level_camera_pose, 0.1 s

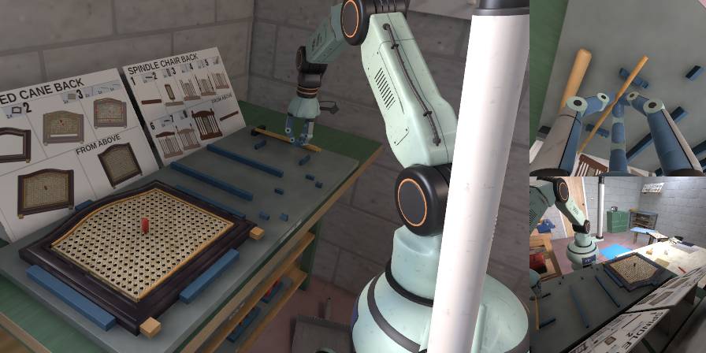R 157 512 1164, 0 100 0, -52 0 -85, 3, tips 0 -13 147, 6 5 146, -6 4 146. Base. Camera 586, 5 48 87, 100 -10 0
R539628541500600500448500415003t500500500i500500500m500500500 B500500500

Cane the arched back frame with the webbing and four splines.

R539628541500600500448500415000t500508496i492495495m508494495
